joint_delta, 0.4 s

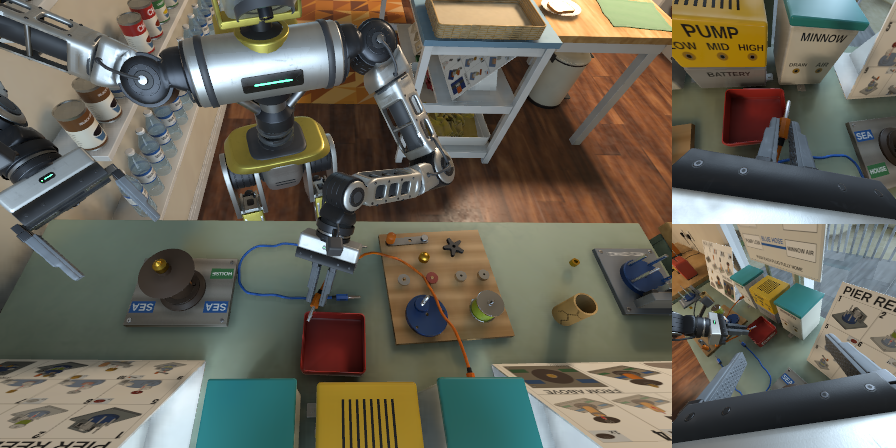R joints 35 124 -28 134 140 -27 153, 382 -282 328, 67 47 -57, 57 -82 0, 110. L joints 46 22 -57 116 -150 79 35, 469 -16 129, 57 -41 -71, -58 -81 1, 15. Torso joints 455. Base. Camera 691 -63 742, -51 18 -84, 29 96 3

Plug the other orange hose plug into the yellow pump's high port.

R500500498501499502499500 L567442444349421521657485 T501 B500500500
